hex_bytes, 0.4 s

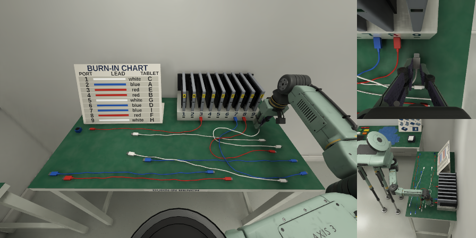R 395 490 486, -1 98 21, 100 1 0, 15. Base. Head 0 43. Camera 1344, 0 69 73, 100 0 0

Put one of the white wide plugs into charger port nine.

8808098BB800800800FFF800800800800800
